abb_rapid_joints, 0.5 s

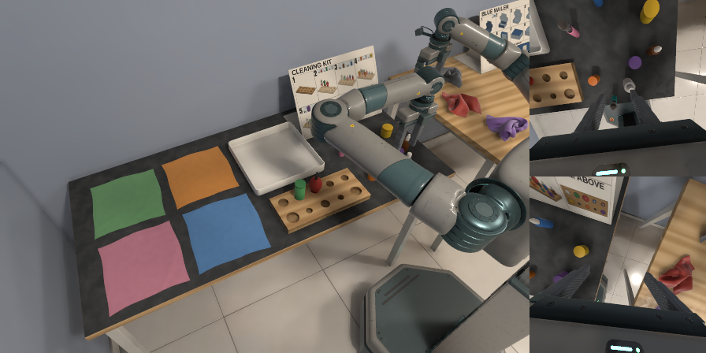R joints 81 48 -58 98 -93 115 -133, 611 -341 998, 0 0 -100, 0 -100 0, 128. L joints 95 12 -83 117 -82 95 -83, 436 -38 964, 0 0 -100, -15 -99 0, 58. Torso joints 634. Base. Camera -34 849 1810, 56 -35 -75, -56 -83 -4
T_ROB_R: MoveAbsJ [80.8,48.2,-58.2,97.7,-93.3,115.4,-132.9], vmax, fine, tool0;
T_ROB_R: g_MoveTo 128.0;
T_ROB_L: MoveAbsJ [95.4,11.6,-83.1,117.2,-81.7,94.8,-82.7], vmax, fine, tool0;
T_ROB_L: g_MoveTo 58.1;
Set_torso [633.8];
Set_base [0.0,0.0,0.0];

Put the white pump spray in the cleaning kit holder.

T_ROB_R: MoveAbsJ [80.9,48.1,-58.2,97.7,-93.2,115.4,-132.9], vmax, fine, tool0;
T_ROB_L: MoveAbsJ [93.3,6.6,-85.5,115.3,-85.1,92.9,-79.9], vmax, fine, tool0;
